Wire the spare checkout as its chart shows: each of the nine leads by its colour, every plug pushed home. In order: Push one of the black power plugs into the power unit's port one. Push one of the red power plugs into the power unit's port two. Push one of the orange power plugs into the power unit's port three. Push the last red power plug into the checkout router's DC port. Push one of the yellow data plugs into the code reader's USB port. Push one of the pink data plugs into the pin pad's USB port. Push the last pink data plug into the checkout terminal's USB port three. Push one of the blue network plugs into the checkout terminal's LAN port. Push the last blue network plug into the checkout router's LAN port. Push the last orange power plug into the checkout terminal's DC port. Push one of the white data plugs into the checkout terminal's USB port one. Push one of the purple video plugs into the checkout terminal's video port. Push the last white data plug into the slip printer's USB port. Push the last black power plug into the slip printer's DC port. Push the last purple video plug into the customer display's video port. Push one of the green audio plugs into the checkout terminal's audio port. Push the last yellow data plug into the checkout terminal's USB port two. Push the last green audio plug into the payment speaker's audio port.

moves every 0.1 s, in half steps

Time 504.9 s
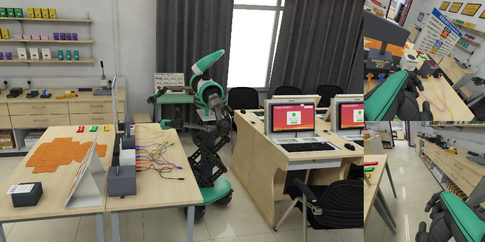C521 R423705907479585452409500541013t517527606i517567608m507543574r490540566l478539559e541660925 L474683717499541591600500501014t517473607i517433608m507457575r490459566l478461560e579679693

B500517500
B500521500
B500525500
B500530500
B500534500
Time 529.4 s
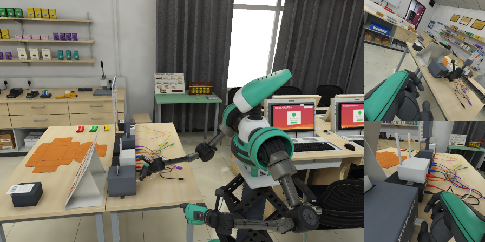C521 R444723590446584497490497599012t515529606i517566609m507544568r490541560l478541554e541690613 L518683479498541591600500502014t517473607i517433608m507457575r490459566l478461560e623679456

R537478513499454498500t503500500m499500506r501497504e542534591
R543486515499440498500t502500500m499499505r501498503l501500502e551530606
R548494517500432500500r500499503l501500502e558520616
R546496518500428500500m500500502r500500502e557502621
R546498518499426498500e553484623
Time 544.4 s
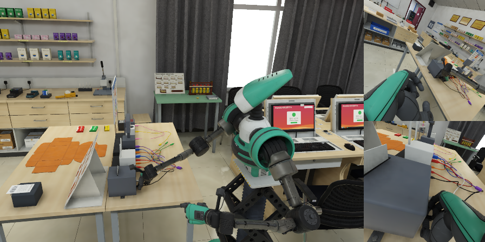C521 R444732575463593500500500600000t513537605i519556608m506546563r489544556l478542551e530672597 L518683479498541591600500502014t517473607i517433608m507457575r490459566l478461560e623679456

hold
R488496503501500502500t505514492i503485491
R493496503t501500500i500499500
R495496503t500499500i500501500e494496510
R497496504t501498500i500502500e492494511
R500492504t501498499i500502499e494496512
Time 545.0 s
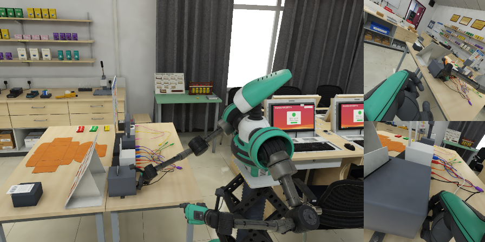C521 R443731575462592501500500600002t512535606i518558608m506546563r489544556l478542551e529673599 L518683479498541591600500502014t517473607i517433608m507457575r490459566l478461560e623679456

R504486505t501497500i500502500e494502516
R511474504499498498500t502493501i499507500m500499504r500498504l500499503e494508529
R516464501499494498500t504493501m500498507r500499504e498516541
R527452500500482500500t504497501m500498507r500499504l501498506e503526561
R537442498500470500500t503501500m500499507r501497504l501499503
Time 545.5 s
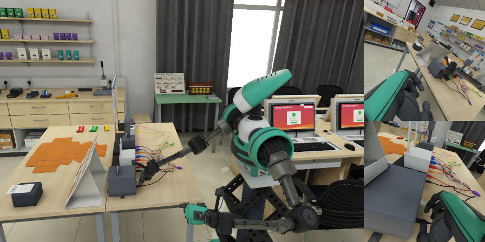C521 R446723576462592498495500600012t516527606i518565608m506544569r489542559l478540554e529676608 L518683479498541591600500502014t517473607i517433608m507457575r490459566l478461560e623679456

R549436496501454502500r501498504l500500503
R557436494499442503500m500500503r500499504l500500502
R562442495499434503500r500501503
R561450493498428501500r500500502
R563466492498426501500r500500502l501500501
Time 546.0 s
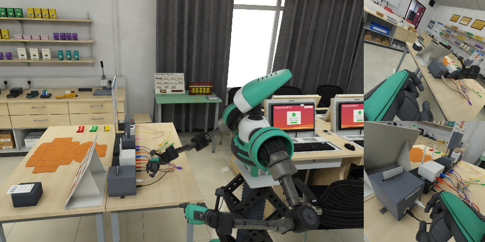C521 R460708574466591479446499584010t517529606i518565608m506543574r490541565l478540558e535682634 L518683479498541591600500502014t517473607i517433608m507457575r490459566l478461560e623679456

R563480492496426502500
R563490492496426502500
R562496490496426500500m500500501l500499501
R562500490494426501500
R560500491494426501500e535462585
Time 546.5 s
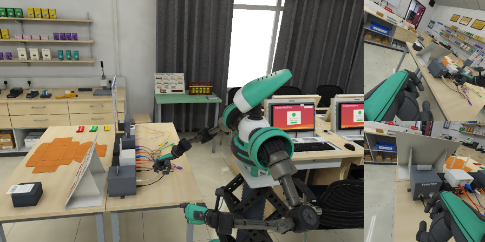C521 R476705571483590461408500540010t517529606i518565608m506543574r490540566l479539559e545679657 L518683479498541591600500502014t517473607i517433608m507457575r490459566l478461560e623679456

R560500491493426499500e529452577
R560498491495426498500
R560498491495426498500
R560498491495426498500
R557498490492426497500
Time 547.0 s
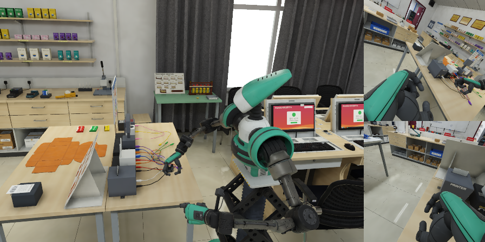C521 R495705567515589457405500469010t517529606i518565608m506543574r490540566l478539560e550668672 L518683479498541591600500502014t517473607i517433608m507457575r490459566l478461560e623679456

R556498491494426496500
R555498489494428496500
R557498488494430496500
R550498489496436495500
R540498492496446497500
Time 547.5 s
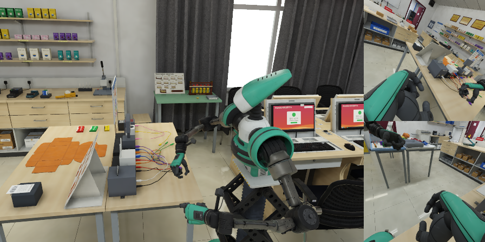C521 R511705565541587471441501419010t517529606i518565608m506543574r490540566l478539560e547665672 L518683479498541591600500502014t517473607i517433608m507457575r490459566l478461560e623679456

R528498493496462497500
R518498496499476498500
hold
R502500499
R500500500499500498500
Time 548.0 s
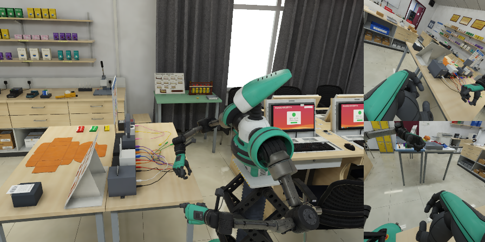C521 R515705564546586479459500409010t517529606i518565608m506543574r490540566l478539560e545667669 L518683479498541591600500502014t517473607i517433608m507457575r490459566l478461560e623679456

hold
hold
hold
B500495500
B500487500
B500477500
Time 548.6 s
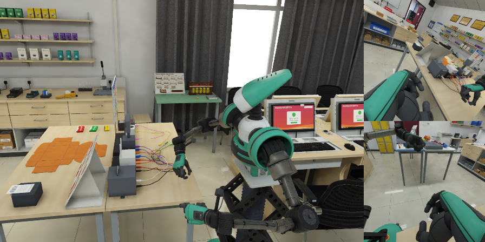C521 R515705565547586479459501409010t517529606i518565608m506543574r490540566l478539560e545667671 L517684480498540592600500502014t517473607i517433608m507457575r490459566l478461560e623679458

R499500507 B500468500
B500460500
B500453500
B500447500
B500442500
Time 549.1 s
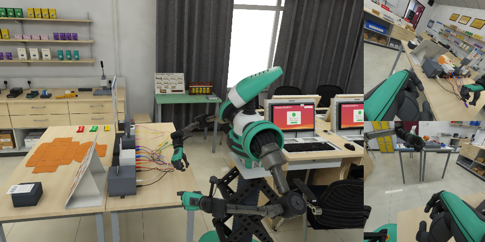C521 R512705587547586479459500409010t517529606i518565608m506543574r490540566l478539560e541667692 L514683502498541591600500502014t517473607i517433608m507457575r490459566l478461560e619679480

B500439500
B500437500
B500438500
B500440500
B500443500
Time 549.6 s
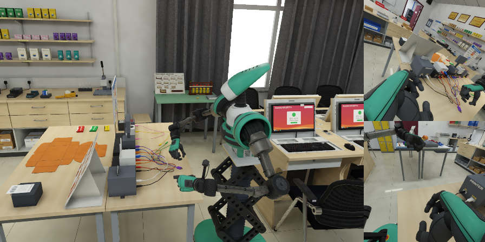C521 R507705619547586479459500409010t517529606i518565608m506543574r490540566l478539560e536667723 L509683534498541591600500502014t517473607i517433608m507457575r490459566l478461560e614679511

B500447500
B500454500
B500462500
B500470500
B500479500
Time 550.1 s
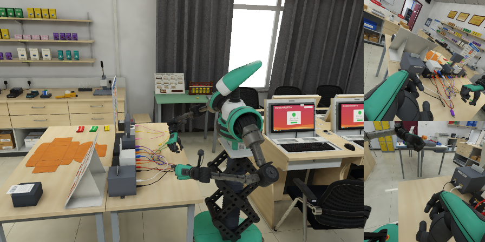C521 R503705642547586478459500409010t517529606i518565608m506543574r490540566l478539560e533667746 L505683557498541591600500502014t517473607i517433608m507457575r490459566l478461560e611679533

B500489500
hold
hold
hold
hold
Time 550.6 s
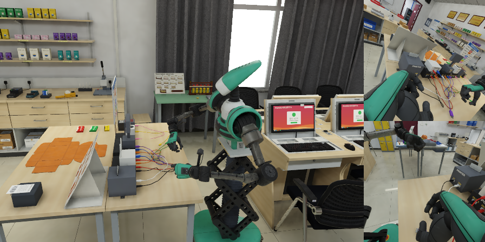C521 R503705643547586479459500409010t517529606i518565608m506543574r490540566l478539560e532667748 L505683559498541591600500502014t517473607i517433608m507457575r490459566l478461560e610679536

hold
R500512500t500497500i500503500
R499526498t499495500i499505499
R500548496500498500500i499504500
R498568496t500497500
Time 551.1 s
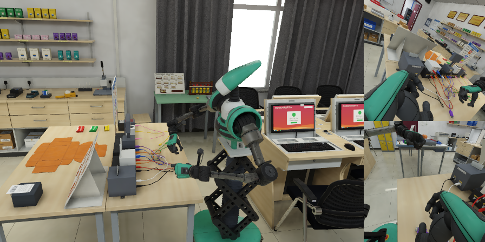C521 R502708644547586479459500409015t517526606i517569608m506543574r490540566l478539560e533669747 L505683559498541591600500502014t517473607i517433608m507457575r490459566l478461560e610679536

R498586496500498500500
R499590498
R499580498501498502500
R500564500
R502542499
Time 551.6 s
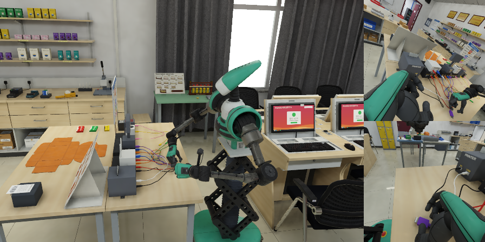C521 R502731643548586480461500408018t517524606i517570608m506543574r490540566l478539560e535676743 L505683559498541591600500502014t517473607i517433608m507457575r490459566l478461560e610679536

R500526500
R500510500498500501500
R500504500
hold
hold
hold
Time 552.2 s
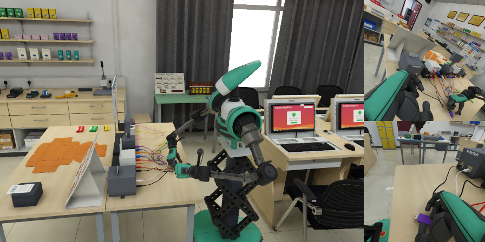C521 R502734643547586480461500408018t517524606i517570608m506543574r490540566l478539560e535678742 L505683559498541591600500502014t517473607i517433608m507457575r490459566l478461560e610679536

R498502501
R496508502500502500500
R496510502
R498512501
R500510500
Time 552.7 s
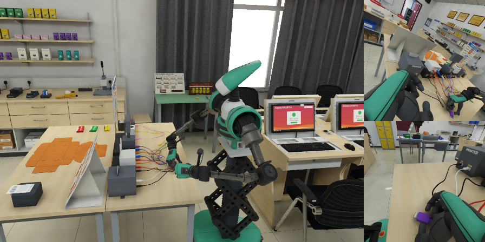C521 R502737643547586479460500408018t517524606i517570608m506543574r490540566l478539560e536678741 L505683559498541591600500502014t517473607i517433608m507457575r490459566l478461560e610679536

R500510500
R500508500
R500506500
R500500500
hold
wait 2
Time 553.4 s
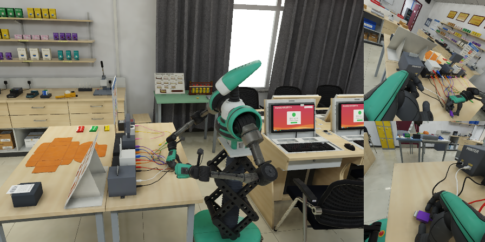C521 R501738643547586479460500408018t517524606i517570608m506543574r490540566l478539560e536679741 L505683559498541591600500502014t517473607i517433608m507457575r490459566l478461560e610679536

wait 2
Ri500499500
Rt501505500i501495500
Ri501495500
Rt500504500i500495500
Rt500502500i501495500
Ri501495500
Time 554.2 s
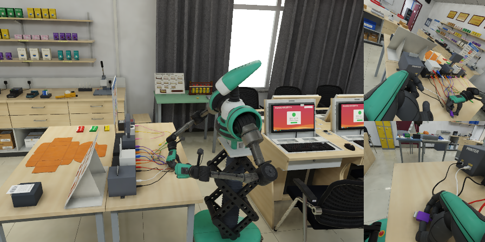C521 R501738643547586479460500408010t517529606i518563608m506543574r490540566l478539560e536679741 L505683559498541591600500502014t517473607i517433608m507457575r490459566l478461560e610679536

Rt500502500i501494500
Rt500505498i501493497m500500499r500500499
Rt502518491i503483489m500500497r500500497l501501498
Rt504528484i506475481
Rt504529482i506473479m500500497r500500497l501501497
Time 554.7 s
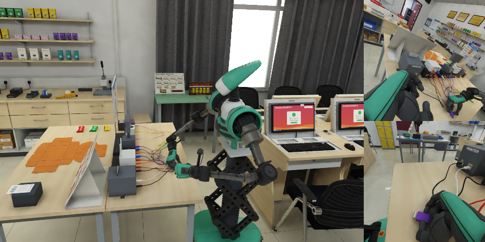C521 R501738643547586479460500408008t518530607i519561609m506543572r490540564l479539558e536679741 L505683559498541591600500502014t517473607i517433608m507457575r490459566l478461560e610679536

Rm500500497r500500497
Rt503529481m500500497r500500497l500500498
Ri507472478m500500497r500500497l500500498
Rt503529480m500500497r500500497l500500498
hold
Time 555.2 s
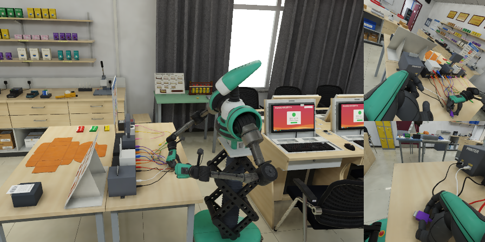C521 R501738643547586479460500408007t520531607i518562609m506543567r490540560l479540554e536679741 L505683559498541591600500502014t517473607i517433608m507457575r490459566l478461560e610679536

Rm500500497r500501497l500501498
R500496500
R500492500
R500480500m500501498r500501498l500501498
R499468503500502500500
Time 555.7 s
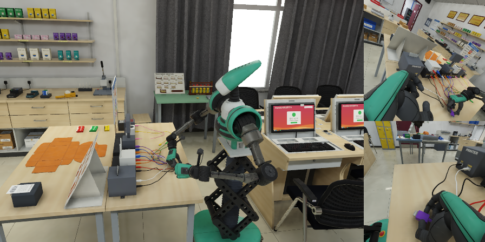C521 R501735643547586479460500408007t520531607i518562609m506544564r490542557l478541552e536678741 L505683559498541591600500502014t517473607i517433608m507457575r490459566l478461560e610679536

R495450507500508500500
R489434510500514500500m500501499r499502499
R481422516500524500500
R476416523500532500500
R469422528500540500500
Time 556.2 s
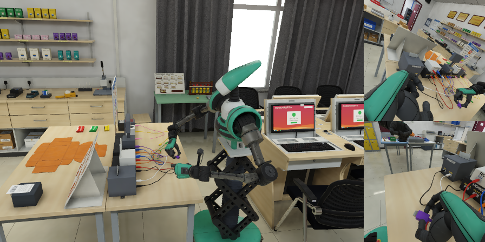C521 R497716647542586470442500418008t520531607i518562609m506545562r490543555l478542551e537671749 L505683559498541591600500502014t517473607i517433608m507457575r490459566l478461560e610679536

R465436533499546498500
R462454536499550498500
R459472540500554500500
R457484541500558500500
R456488541500560500500
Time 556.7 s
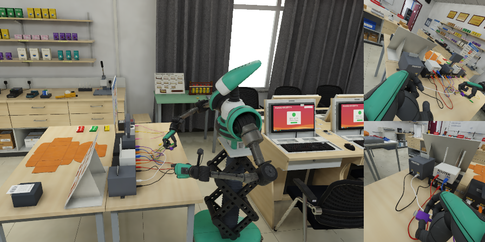C521 R487708655525586456414500450008t520531607i518562609m506545562r490543555l478542551e544661759 L505683559498541591600500502014t517473607i517433608m507457575r490459566l478461560e610679536

R457490541501560497500
R456490541500560500500
R456492541500560500500
R455492540500560500500
R457496539502560499500
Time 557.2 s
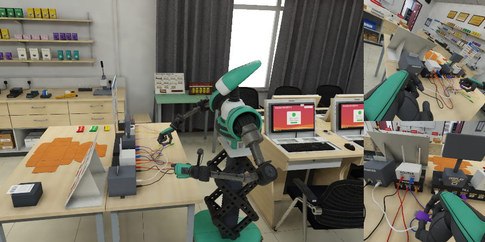C521 R473705667497586448400500506008t520531607i518562609m506545562r490543555l478542551e548660762 L505683559498541591600500502014t517473607i517433608m507457575r490459566l478461560e610679536

R457500539502562499500e493526486
R455502540502562499500e488532479
R455502540502560499500
R455504540502560499500
R455506540503562501500
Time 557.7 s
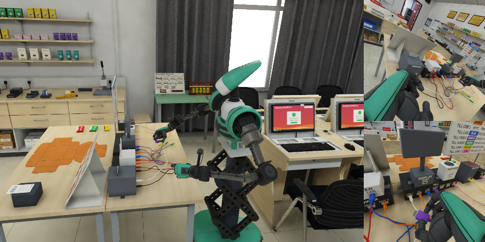C521 R462705677473586456415500552008t520531607i518562609m506545562r490543555l478542551e545668756 L505683559498541591600500502014t517473607i517433608m507457575r490459566l478461560e610679536

R455506540503562501500
R456506537502560499500
R456506537502560499500
R454506538502560499500e461528439
R454508533502556499500e460520440
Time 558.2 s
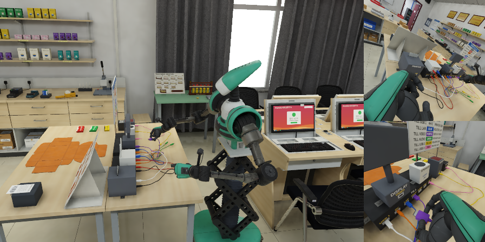C521 R448706690453586479458500591008t520531607i518562609m506545562r490543555l478542551e537679742 L505683559498541591600500502014t517473607i517433608m507457575r490459566l478461560e610679536

R453512527502548499500e460516441
R452520516502538499500e464512444
R451524508500526500500
R454524502500514500500
R461524497500506500500
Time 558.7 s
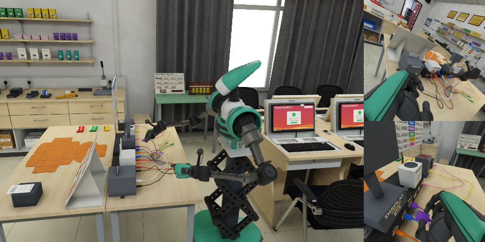C521 R436712694450586491483500598008t520531607i518562609m506545562r490543555l478542551e529681729 L505683559498541591600500502014t517473607i517433608m507457575r490459566l478461560e610679536

R469520495
R479514494
R489506496
R497502499
hold
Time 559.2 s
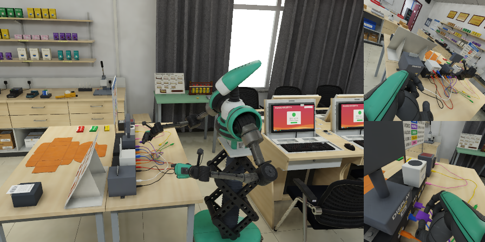C521 R432714693449586491483500599008t520531607i518562609m506545562r490543555l478542551e526681725 L505683559498541591600500502014t517473607i517433608m507457575r490459566l478461560e610679536

hold
hold
Re505510491
R499498498e516528474
Re526542458
R499498498e529544450
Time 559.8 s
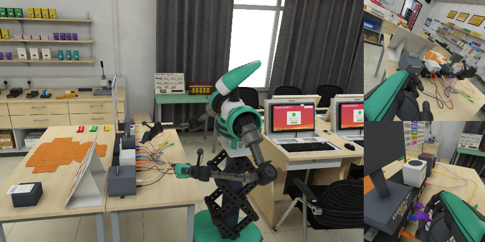C521 R432714693450586491483500598008t520531607i518562609m506545562r490543555l478542551e529686721 L505683559498541591600500502014t517473607i517433608m507457575r490459566l478461560e610679536

R500498500501500502500e529540446
Re529536441
R500500500e529532437
Re526526439
hold
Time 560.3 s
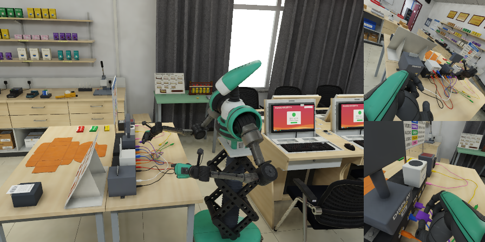C521 R432715693450586491482500598008t520531607i518562609m506545562r490543555l478542551e537695706 L505683559498541591600500502014t517473607i517433608m507457575r490459566l478461560e610679536

hold
hold
R490500498503498501500
R481500494505494502500e485490505
R476500492508492503500e480486510
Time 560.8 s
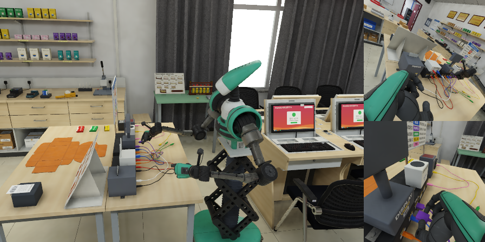C521 R430715692449586492481498598008t520531607i518562609m506545562r490543555l478542551e536695705 L505683559498541591600500502014t517473607i517433608m507457575r490459566l478461560e610679536

R478500495508494503500e481486511
R486500498
hold
hold
hold
R500498500500496500500
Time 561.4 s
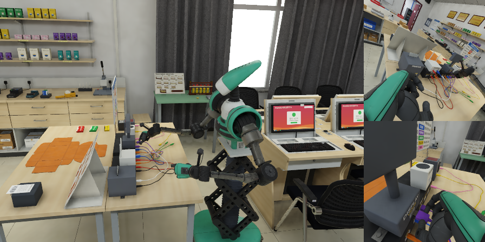C521 R427715691448585494478494597008t520531607i518562609m506545562r490543555l478542551e533693706 L505683559498541591600500502014t517473607i517433608m507457575r490459566l478461560e610679536

R498498501500494500500
R494498501500494500500
R491498500500498500500
R488498499500504500500
R490498498500508500500
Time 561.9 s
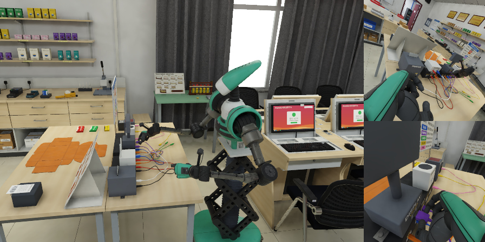C521 R426715691449586492476494597008t520531607i518562609m506545562r490543555l478542551e532692706 L505683559498541591600500502014t517473607i517433608m507457575r490459566l478461560e610679536

R489496496500510500500e481488489
R486498498500512500500e478484491
R484498499498514501500e476482492
R481496498498514501500e475480490
R481498498500512500500e476480492
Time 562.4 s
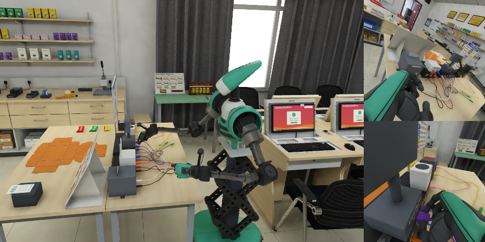C521 R424714691448586498487495599007t517532607i518563609m506545562r490543555l478542551e528689704 L505683559498541591600500502014t517473607i517433608m507457575r490459566l478461560e610679536

R480498496500508500500e477480493
R479498497501506502500e480482496
R479500497e480482496
R482498500500502500500
hold
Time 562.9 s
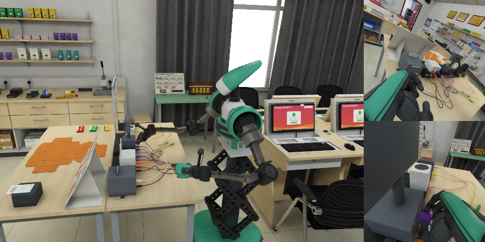C521 R422714690448586501492494600007t514533606i517564609m506545562r490543555l478542551e524686704 L506683559498541591600500502014t517473607i517433608m507457575r490459566l478461560e610679536

hold
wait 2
Rt506527482
hold
R489498501t504517491i504479488 L496502502497502499500t500497500i500503500
R495498503t501503499i501496499 L500506504496506500500t501495498i501505498m500500499r500500499l501500499
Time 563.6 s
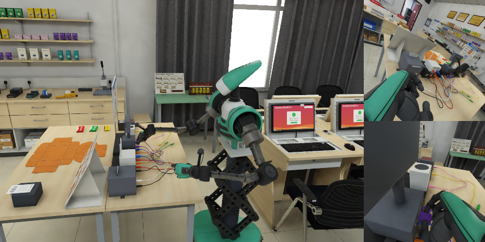C521 R422714690449586501492495600007t514533606i518563609m506545562r490543555l478542551e524686703 L506683559499541591600500502013t517473607i517433608m507457575r490459566l478461560e610679536

R497498504t501499500i500501500 L502514508489514501500t501500500i500501500m499500500r500501500l501500500
R497496504t500498500i499502500 L504524513480526501500t500498499i500503499
R499494503t500498500i499503500 L510532520470536503500t501489495i502511495m500500498r500500498l500500498
R501490502t500497500i499503499 L515540526463546507500t500499500i500500501m501500500r500500501l499500500
R508482503t501495500i499504499m500499503r500498502l500499502 L519544531459552511500m500500501r500500501l500500501
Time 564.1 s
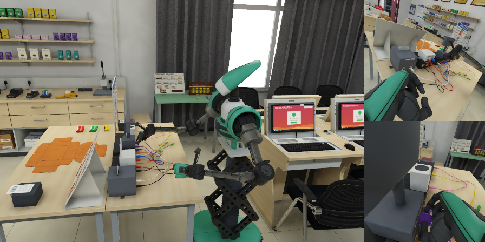C521 R422713691448586501492495600011t514530606i517566609m506545562r490543555l478542551e524686704 L508691563519559579597500476000t518464603i519442604m506457573r490460565l479461558e604675531

R515470504500498500500t502495500i500503499m500498507r500499504l500499503 L519546531459554516500l500500501
R525454506499492503500t503497500i500501499m500499508r500498507l501498506 L518544529462552518500
R540438509498482505500t502500500m500499507l501499504 L517538525468544517500
R555426513495472509500m500500505r500500504l500500503 L514530520475536517500
R570420520494460512500r500500502l500500502e557520595 L510520515484524512500
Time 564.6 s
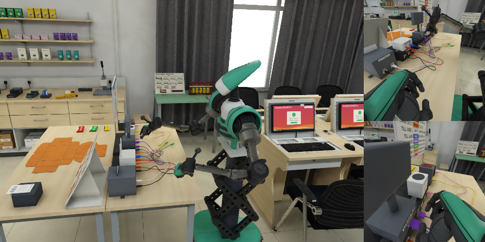C521 R430700692445583493481495598015t517526606i517568608m506543572r490541563l478540557e530690713 L513703568535583544578500438008t518470606i518436608m506457575r490460566l479461560e597672528

R578424522492448515500r500500502 L507512510490514507500
R579436522490440516500r500500502
R577452521488436517500m500500501r500500502l501500501
R570474520484432517500
R565490520481428516500r500499501
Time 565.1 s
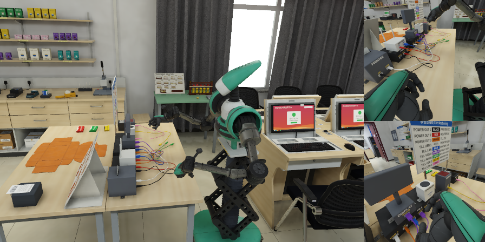C521 R450685696447573457435497576015t517526606i517568608m506543574r490541565l479540559e555690741 L514704569535586538574500433008t518470606i518436608m506457575r490460566l479461560e596672528

R564496518477428513500l500499501
R561496520477430511500
R553498519477436507500e572434561
R547498519478442504500e547464528
R546498522477440502500e523512489
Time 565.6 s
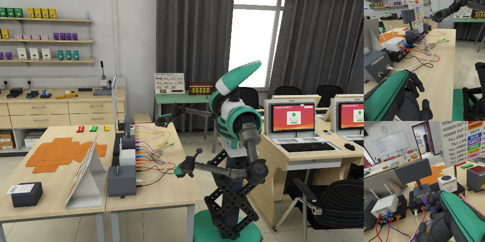C521 R466684698479559422403500526015t517526606i517568608m506543574r490540566l478539560e578677758 L514704569535586538575500433008t518470606i518436608m506457575r490460566l479461560e596672528

R550498520476436501500e502534472
R550498516476436501500
R545498514479444497500
R533498513483458497500
R520500510489472496500
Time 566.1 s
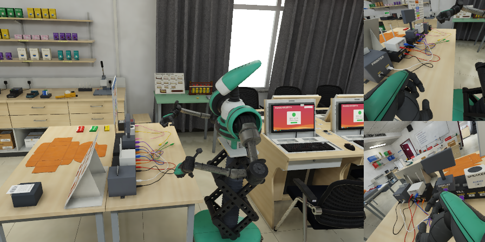C521 R480683702521543412403500477015t517526606i517568608m506543574r490540566l478539560e575682754 L514704569535586538575500433008t518470606i518436608m506457575r490460566l479461560e596672528

R511500504495486498500
hold
R501500502
hold
hold
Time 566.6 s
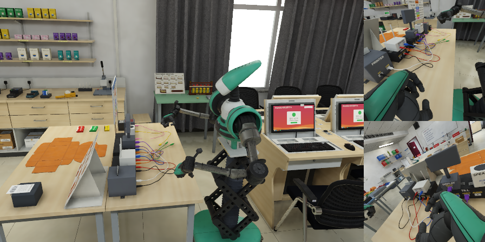C521 R481683702527541413404500471015t517526606i517568608m506543574r490540566l478539560e574682754 L514704569535586538575500433008t518470606i518436608m506457575r490460566l479461560e596672528

hold
hold
B500496500
B500491500
B500486500
B500482500
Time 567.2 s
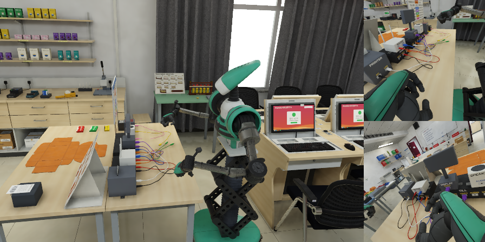C521 R481683706527541413404500471015t517526606i517568608m506543574r490540566l478539560e573682757 L513704573535586538575500433008t518470606i518436608m506457575r490460566l479461560e596672531

B501476500
B501471500
B501467500
B500463499
B500458499
